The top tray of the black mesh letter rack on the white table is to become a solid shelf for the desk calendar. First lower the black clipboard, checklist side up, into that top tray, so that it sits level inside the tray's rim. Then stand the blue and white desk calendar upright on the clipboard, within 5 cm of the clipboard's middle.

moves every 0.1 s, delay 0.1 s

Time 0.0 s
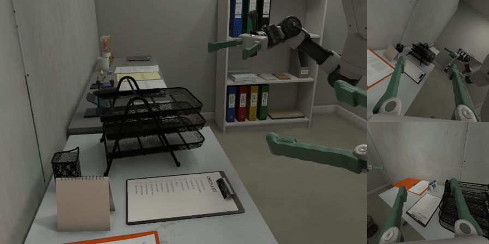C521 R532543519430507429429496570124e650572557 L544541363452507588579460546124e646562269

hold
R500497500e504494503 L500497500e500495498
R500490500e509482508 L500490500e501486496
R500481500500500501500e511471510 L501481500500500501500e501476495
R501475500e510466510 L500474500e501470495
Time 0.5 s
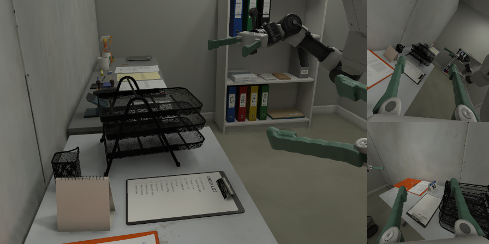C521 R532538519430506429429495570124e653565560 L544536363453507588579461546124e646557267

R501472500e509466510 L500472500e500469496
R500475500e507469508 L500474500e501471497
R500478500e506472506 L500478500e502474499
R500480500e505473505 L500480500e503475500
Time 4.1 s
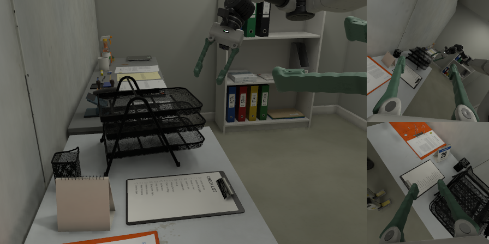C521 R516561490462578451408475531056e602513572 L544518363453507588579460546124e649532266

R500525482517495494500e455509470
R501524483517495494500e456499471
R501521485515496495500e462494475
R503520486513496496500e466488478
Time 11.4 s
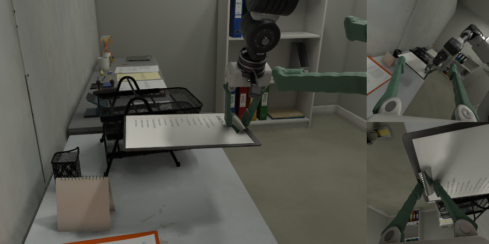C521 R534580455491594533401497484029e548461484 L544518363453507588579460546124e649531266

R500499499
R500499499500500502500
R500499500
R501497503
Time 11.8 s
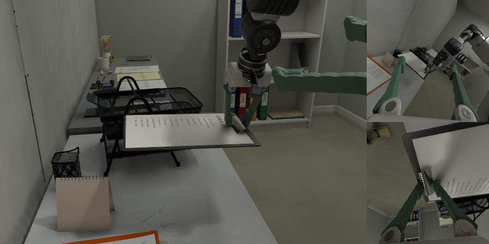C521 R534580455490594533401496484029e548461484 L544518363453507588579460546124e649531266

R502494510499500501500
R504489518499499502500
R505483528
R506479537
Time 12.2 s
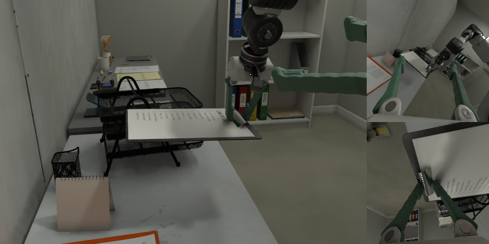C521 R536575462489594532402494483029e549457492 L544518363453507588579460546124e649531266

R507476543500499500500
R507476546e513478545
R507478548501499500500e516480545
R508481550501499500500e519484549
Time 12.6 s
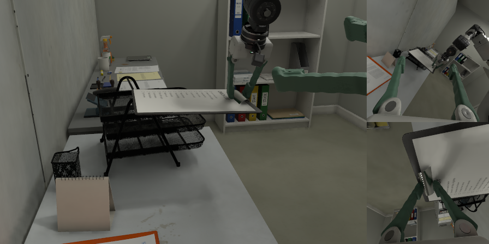C521 R539566482489594532402495481029e554448513 L544518363453507588579460546124e649532266

R508484550500499501500e523488550
R509490552500499500500e525494550
R508494552501498500500
R508498552
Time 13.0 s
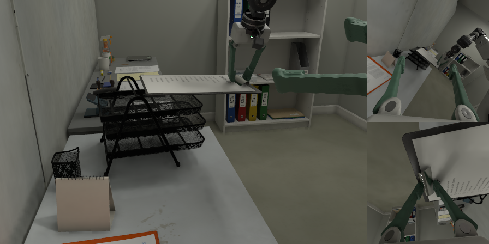C521 R542561505488594531403495478029e565445536 L544518363453507588579460546124e648532266

R509505552501499501500
R508509552500499501500
R508514551500499501500e533518543
R508517550501499501500e532519537
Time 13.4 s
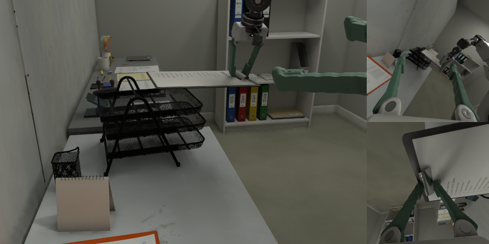C521 R545564525487594531403495476029e576450553 L544518363453507588579460546124e648532266

R507520547501498501500
R507524546e536538537
R504524545500499501500e539544535 Le499499500
R493522538e527537522 Le500500500
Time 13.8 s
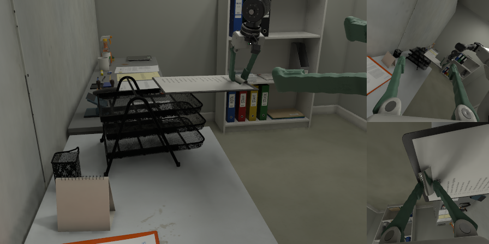C521 R547575548487594531404496473029e595467573 L544518363453507588579460546124e649531266

R475516522501500501500e499516502
R459508504e474501484
R452503491501499501500e464493476
R451501485
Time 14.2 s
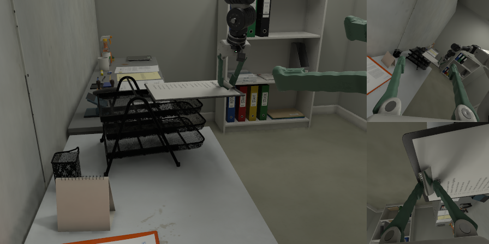C521 R532580552488594532404497473029e587469568 L543518363453507588579460546124e649531266

R454502486
R454501487499500502500
R453501487
R455501487
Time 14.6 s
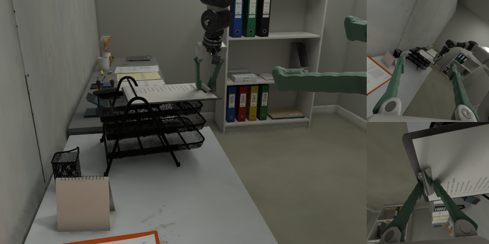C521 R513581547489594532404498473029e572469555 L544518363453507588579460546124e649531266

R459501488
R467501491
R478500494
R487500496
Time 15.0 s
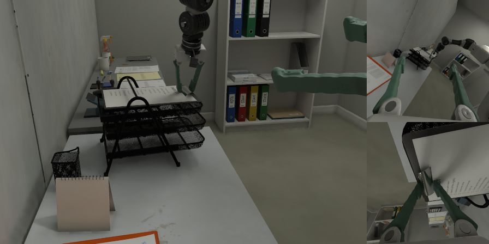C521 R498582542488594532404497473029e563471544 L543518363453507588579460546124e649531266

hold
hold
hold
R500500500
R499502500500500502500
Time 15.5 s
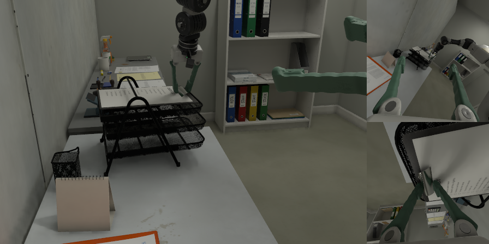C521 R497582542488594532404497472029e562471543 L544518363453507588579460546124e649531266

R499504500
R500505500500500502500
R499505500499500503500
R499505500
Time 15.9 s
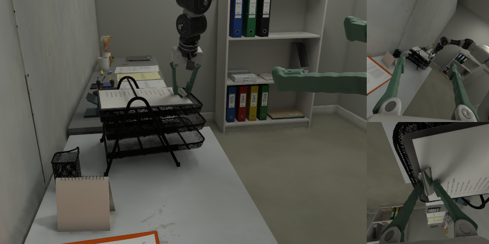C521 R497584542486594532404495473029e563473544 L544518363453507588579460546124e649531266

R500504500
R501504500500500502500
R501505500e502506505
R502505500499500502500e503508507
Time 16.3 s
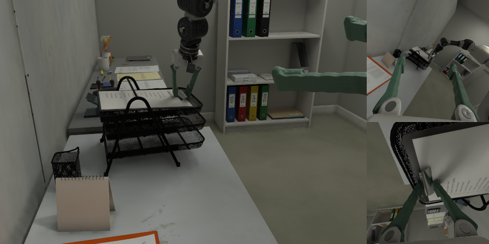C521 R497587542484593532404493473029e563474545 L544518363453507588579460546124e649531266

R502504500
R503502501
R505503501
R503503501500499499500
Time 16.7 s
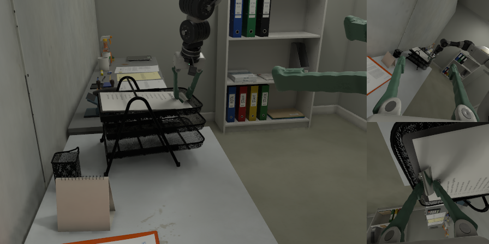C521 R498589542483594531404492473029e565476547 L544518363453507588579460546124e649531266

R501503500501499497500
R499503499501500496500
R498502499501500497500
R498501499501500499500
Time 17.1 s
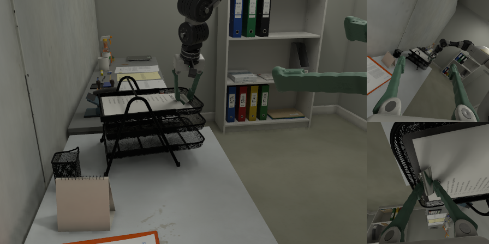C521 R498590542489594532404498472029e561477543 L544518363453507588579460546124e649531266

hold
hold
R500499500500500501510
R499500500500500500508
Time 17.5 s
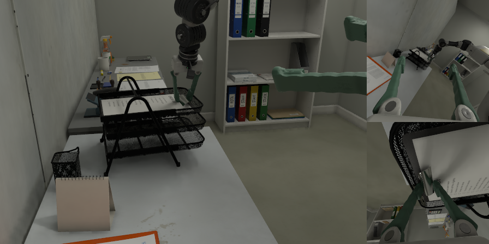C521 R498591542489594533404499473029e561477542 L544518363453507588579460546124e649531266

hold
hold
hold
R500495500
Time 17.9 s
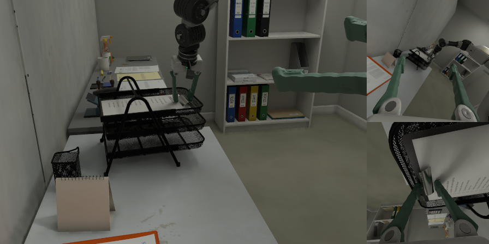C521 R498591542489594533404499472037e561477541 L544518363453507588579460546124e649531266

R500486500
R499475499
R498465498
R493464490498504501500
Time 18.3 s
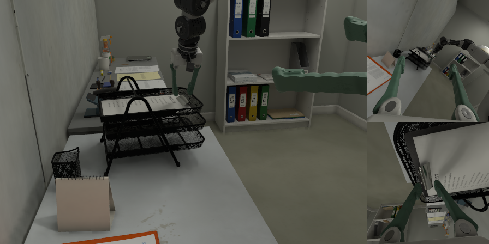C521 R497581542489594533404498472037e562472543 L544518363453507588579460546124e649531266

R488470479495509503500
R483480470493513504500
R480488465492515505500
R480492463492515506500
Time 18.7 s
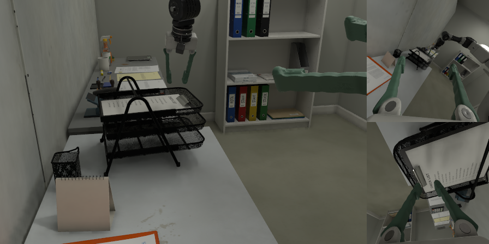C521 R491571530489596526401491490037e560469538 L544518363453507588579460546124e649531266

R481493463492515506500
R481492464492515507500
R481493464491515507500
R480493464491515506500
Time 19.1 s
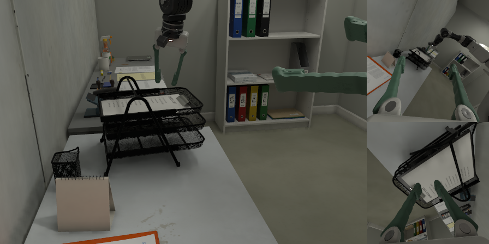C521 R482567514484597517403482515037e556469531 L544518363453507588579460546124e649531266

R480493464491515506500
R479492463491515507500
R480492463492515507500
R481492464492515507500
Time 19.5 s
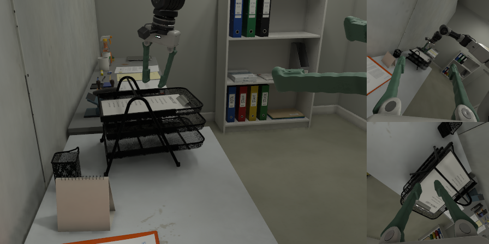C521 R474564498478597508411477539037e552471524 L544518363453507588579460546124e649531266

R480492464491515507500
R479492464491515506500
R480493464492515506500
R481493464492515507500
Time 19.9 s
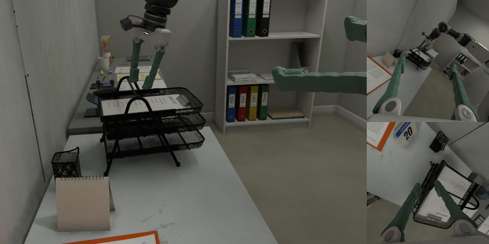C521 R465561482471596502425476562037e550472515 L544518363453507588579460546124e649531266

R481492464492515507500
R482492468492514506500
R484494473493511505500
R487496479495509505500
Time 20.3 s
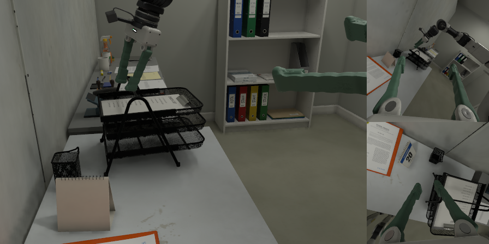C521 R458558468463593498441479578037e548474507 L544518363453507588579460546124e649531266

R491497485497506503500
R496498491498504502500
hold
R500500500
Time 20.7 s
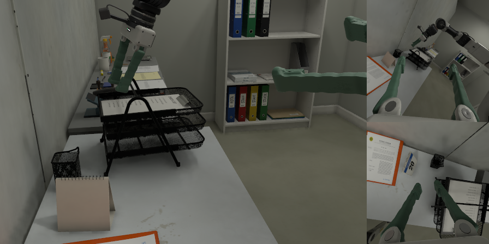C521 R456557463460592497448480583037e547475504 L544518363453507588579460546124e649531266

hold
hold
R500504499 L500503500
R500511500e497508502 L500510500500500499500e500506498
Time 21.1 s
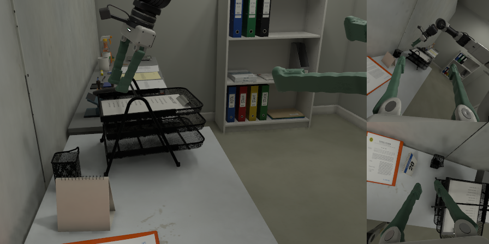C521 R456557463460592497448480583037e547475504 L544519363453507588579460546124e649531266

R501519500500500499500e495517505 L500517500e499513497
R501525501e494525507 L499522500e499519496
R499524500e494526508 L499523500e499521497
R500525500e495527508 L500524500e500522497
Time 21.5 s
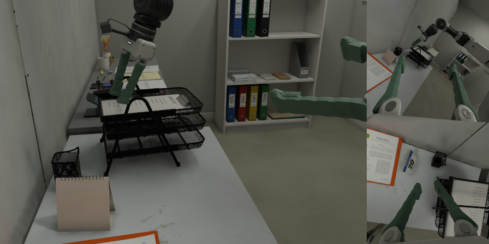C521 R456568463461592497447480583037e545485507 L543528363453508588579459546124e649539265

R500520500e495525507 L501521500e499521497
R500519501e496524506 L500520500e499521497
R500518500e496523505 L500518500e498520498
R500518500e496523504 L500518500e499520498
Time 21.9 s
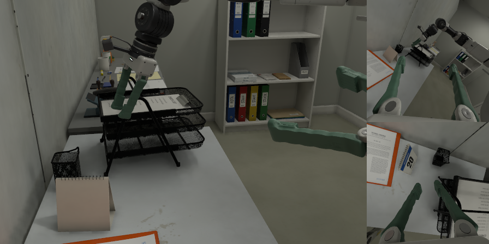C521 R456577464461592497448480583037e543496510 L544538363453508588579459546124e648548264

R500518499e497523504 L500519500e499520498
R500519500e497523503 L500519500e499520498
R499518500e497522503 L500518500e499519498
R499519500e497523503 L500520500e500520499
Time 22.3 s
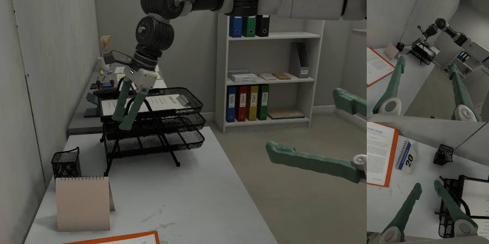C521 R456585463461592497448480583037e541506511 L544546363453508588579459546124e648556263

R500520500e498524503 L500520500e500520499
R500518500e498522503 L500519500e500519499
R499517500e498521503 L500518500e499518499
R499516500e498522503 L500517500e499518499
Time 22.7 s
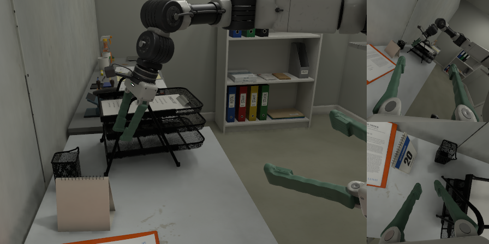C521 R456593463461592497448480583037e540516513 L544554363453508588579459546124e648565262

R500514500e498521504 L500514500500500501500e499517498
R500509500500500501500e499516503 L500509500e499512498
R499502500e499508501
L500500500
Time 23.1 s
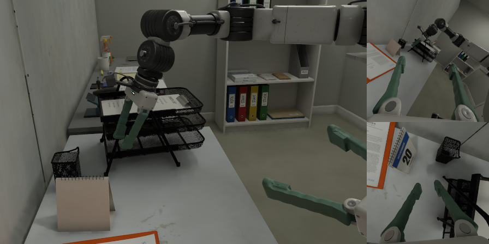C521 R455597463460591497448480583037e540522514 L544558363453507588579460546124e647570262

hold
hold
hold
R498500495499502501525
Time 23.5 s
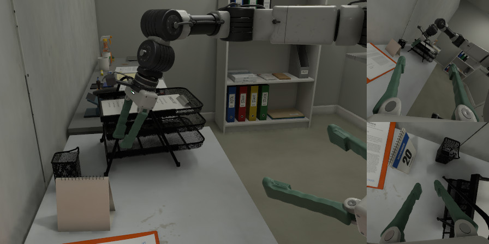C521 R455597463460591497448480583037e540522514 L544558363453507588579460546124e647570262

R495499489497504502500
R491499482496507503500
R487499477495510504500
R484498471493512505500
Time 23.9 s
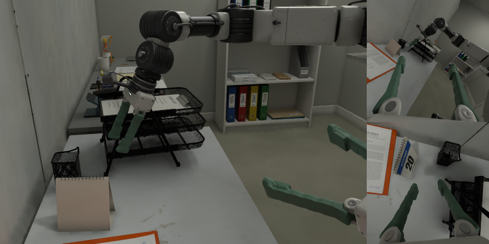C521 R452596456456590496457483589062e539523508 L544558363453507588579460546124e647570262

R482497468492513505500
R482496466492514506500
R482497466493514506500
R482498467493514506500
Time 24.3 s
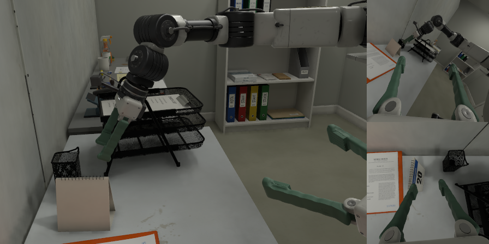C521 R444595442448586496478491597062e537525495 L544558363453507588579460546124e647570262

R483499469493514506500
R486506475494511505500
R490514482496507504500
R495516492498504503500
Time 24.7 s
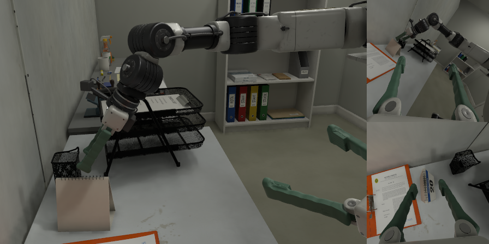C521 R438598431443582497494499600062e537528482 L544558363453507588579460546124e647570262

R499514498
R500507500
hold
R500500500
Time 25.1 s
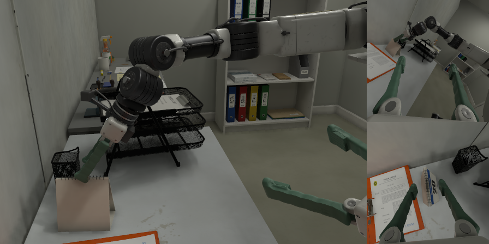C521 R438601430441581498496500600062e537530482 L544558363453507588579460546124e647570262

R500501500
hold
hold
R498506500
R496512499
